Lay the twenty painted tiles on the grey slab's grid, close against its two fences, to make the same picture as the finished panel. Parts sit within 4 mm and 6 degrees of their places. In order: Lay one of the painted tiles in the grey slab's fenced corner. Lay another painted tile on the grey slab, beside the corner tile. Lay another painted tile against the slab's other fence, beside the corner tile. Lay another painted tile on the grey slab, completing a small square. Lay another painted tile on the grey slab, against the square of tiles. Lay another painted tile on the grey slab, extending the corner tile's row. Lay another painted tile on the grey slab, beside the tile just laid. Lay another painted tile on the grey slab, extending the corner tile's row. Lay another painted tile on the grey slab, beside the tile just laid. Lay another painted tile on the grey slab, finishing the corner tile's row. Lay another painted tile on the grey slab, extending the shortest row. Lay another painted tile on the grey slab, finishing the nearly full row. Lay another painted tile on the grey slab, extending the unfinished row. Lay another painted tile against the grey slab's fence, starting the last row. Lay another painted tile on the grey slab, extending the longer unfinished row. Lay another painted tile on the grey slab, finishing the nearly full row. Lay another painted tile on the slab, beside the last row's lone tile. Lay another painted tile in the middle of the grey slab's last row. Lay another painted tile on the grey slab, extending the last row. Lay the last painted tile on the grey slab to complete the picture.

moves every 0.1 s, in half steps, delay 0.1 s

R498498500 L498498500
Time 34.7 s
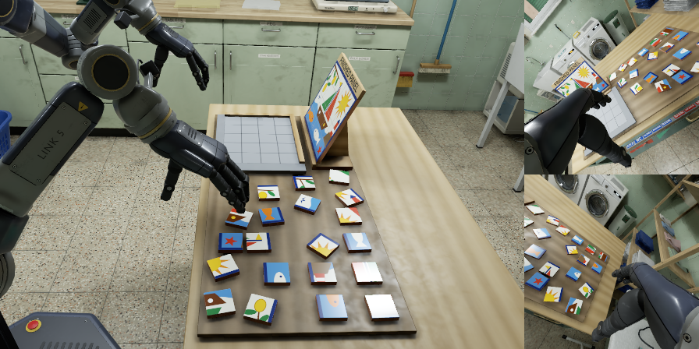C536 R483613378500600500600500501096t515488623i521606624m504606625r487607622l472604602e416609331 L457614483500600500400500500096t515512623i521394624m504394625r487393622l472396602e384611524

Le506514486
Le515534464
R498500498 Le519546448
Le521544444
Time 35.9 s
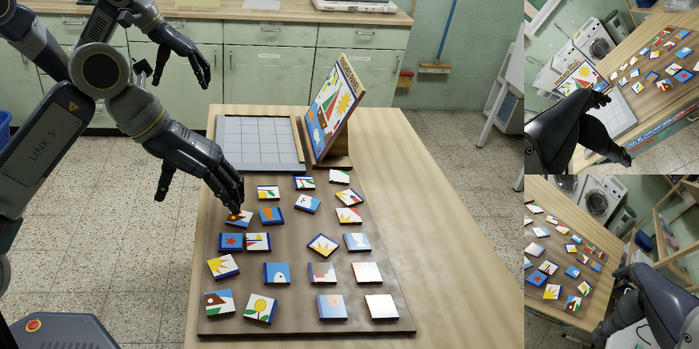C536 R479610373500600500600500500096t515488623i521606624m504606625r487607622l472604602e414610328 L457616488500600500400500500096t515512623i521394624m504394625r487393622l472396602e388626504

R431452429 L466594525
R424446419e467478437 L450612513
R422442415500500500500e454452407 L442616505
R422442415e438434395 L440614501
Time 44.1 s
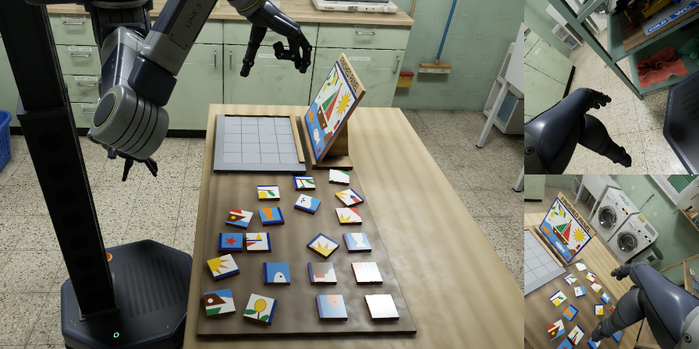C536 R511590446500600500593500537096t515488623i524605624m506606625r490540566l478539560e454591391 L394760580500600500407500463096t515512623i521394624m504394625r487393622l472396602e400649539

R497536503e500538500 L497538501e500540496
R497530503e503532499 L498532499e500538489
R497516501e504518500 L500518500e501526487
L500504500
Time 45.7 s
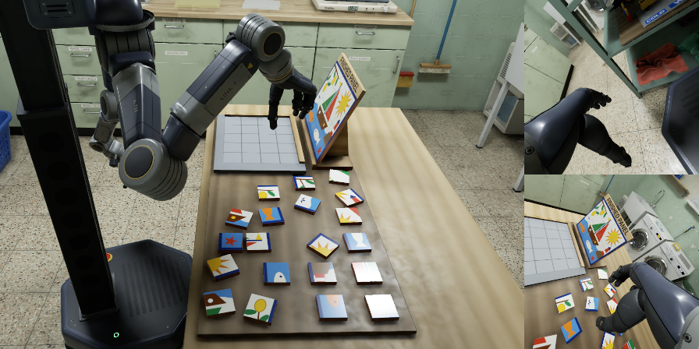C536 R523625460500600500563500577066t515506624i524587626m506588625r490540566l478539560e460619400 L394765580500600500407500463096t515512623i521394624m504394625r487393622l472396602e400657537

R541608552501446498500t500501500i500499500l501500500e527544539
R542608550501446498500e533534540
R542608550501446498500e541524543
R538604548501448498500e547516543
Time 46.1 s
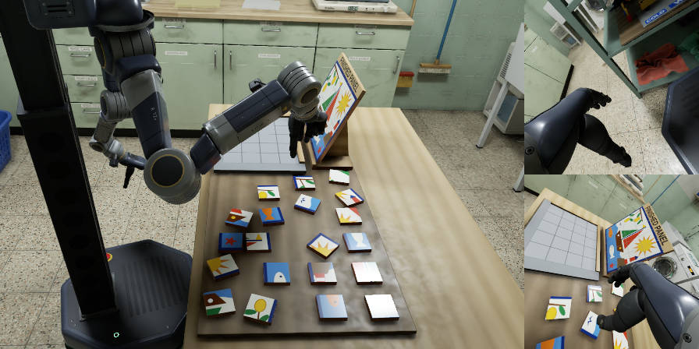C536 R533649471499600500528500596063t515508624i524586626m506587625r490540566l479539559e468627409 L394765580500600500407500463096t515512623i521394624m504394625r487393622l472396602e400657537

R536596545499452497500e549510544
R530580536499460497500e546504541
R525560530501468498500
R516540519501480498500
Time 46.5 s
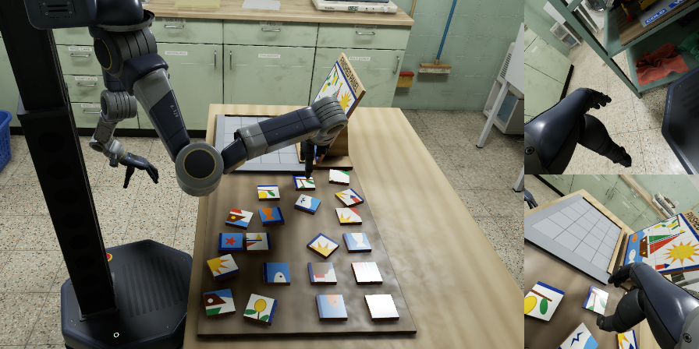C536 R540668479499600500497500600063t515508624i524586626m506587625r490540566l479539559e478628418 L394765580500600500407500463096t515512623i521394624m504394625r487393622l472396602e400657537

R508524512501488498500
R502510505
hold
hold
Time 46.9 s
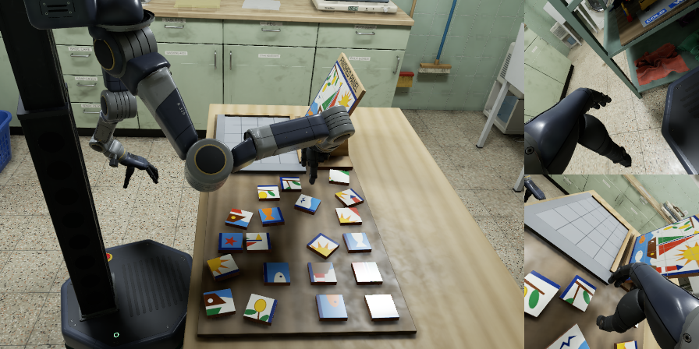C536 R541671481500600500491500600063t515508624i524586626m506587625r490540566l479539559e480628420 L394765580500600500407500463096t515512623i521394624m504394625r487393622l472396602e400657537

hold
hold
R498498499
hold
R498498499
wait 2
R493478497498496499500
R487460490498488499500
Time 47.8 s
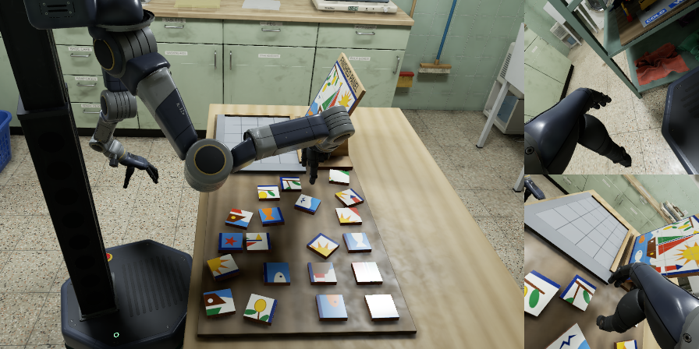C536 R541670480500600500490500600063t515508624i524586626m506587625r490540566l479539559e480628420 L394765580500600500407500463096t515512623i521394624m504394625r487393622l472396602e400657537

R472468478500472500500
R454482466500456500500e498484484
R431466457500438500500e495476476
R414442458500426500500e499466471
